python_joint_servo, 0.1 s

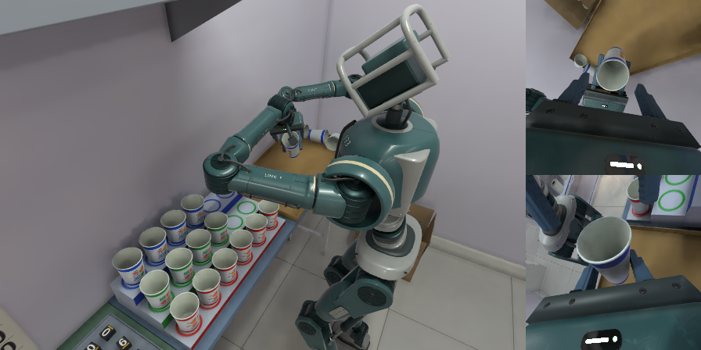R joints 88 52 -89 102 -47 83 -66, 370 -130 1053, -46 55 -70, 86 46 -21, 52. L joints 95 23 -79 115 -90 64 -141, 367 -88 1129, 13 -59 -80, 85 48 -22, 82. Torso joints 435. Base. Camera -64 815 1703, 41 -69 -60, -86 -51 -1
right.servo_j([1.529, 0.907, -1.549, 1.779, -0.812, 1.441, -1.158])
right.gripper.move(0.052)
left.servo_j([1.662, 0.395, -1.376, 2.012, -1.579, 1.117, -2.465])
left.gripper.move(0.082)
torso.move(0.435)
base.move(0.000, 0.000, 0.000)

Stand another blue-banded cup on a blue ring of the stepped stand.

right.servo_j([1.529, 0.907, -1.549, 1.779, -0.812, 1.442, -1.158])
right.gripper.move(0.051)
left.servo_j([1.659, 0.386, -1.389, 2.021, -1.612, 1.109, -2.438])
